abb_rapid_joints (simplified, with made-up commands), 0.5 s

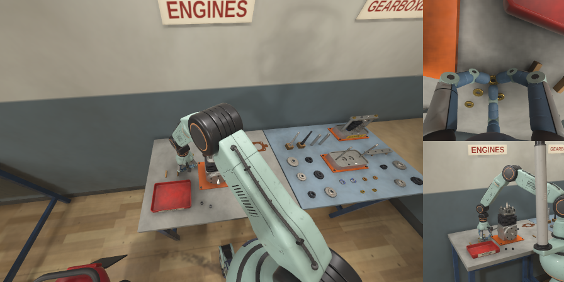R joints -29 53 84 -6 37 -42, 486 284 0, 1 -1 -100, 25 97 -1, 15, tips 0 -16 133, 14 6 133, -13 7 133. Torso joints 296. Base. Head -8 50. Camera 47 199 744, 64 -9 -77, -14 -99 0
MoveAbsJ [-29.3,53.2,84.1,-6.2,37.0,-41.5], v10, fine, tool0;
g_MoveTo 14.6;
Set_thumb [0.0,-15.8,132.7];
Set_index [13.9,5.9,132.9];
Set_middle [-13.2,7.1,132.6];
Set_torso [295.8];
Set_base [0.0,0.0,0.0];
Set_head [-8.0,49.9];

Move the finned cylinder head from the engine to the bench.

g_MoveTo 31.8;
Set_thumb [0.0,-24.0,132.7];
Set_index [21.5,11.2,132.8];
Set_middle [-21.0,11.7,132.4];
Set_base [0.1,-0.1,0.0];
